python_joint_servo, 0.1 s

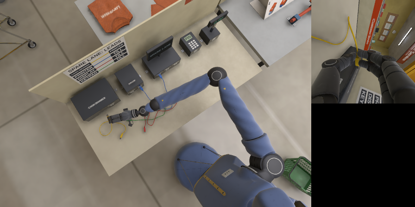R joints 93 21 -114 95 10 -14 82, 924 266 120, 51 83 -21, -7 28 96, 2, tips 0 -29 180, 15 -6 165, -15 -2 168. Torso joints 568. Base. Camera 633 99 1339, 12 -12 -99, -69 -72 1
arm.servo_j([1.623, 0.365, -1.986, 1.653, 0.175, -0.249, 1.429])
arm.gripper.move(0.002)
arm.move_thumb(0.000, -0.029, 0.180)
arm.move_index(0.015, -0.006, 0.165)
arm.move_middle(-0.015, -0.002, 0.168)
torso.move(0.568)
base.move(0.000, 0.000, 0.000)

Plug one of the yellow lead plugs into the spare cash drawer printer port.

arm.servo_j([1.603, 0.411, -1.993, 1.597, 0.163, -0.062, 1.512])
arm.gripper.move(0.000)
arm.move_thumb(0.000, -0.010, 0.175)
arm.move_index(0.015, -0.019, 0.156)
arm.move_middle(-0.015, -0.015, 0.160)
torso.move(0.563)
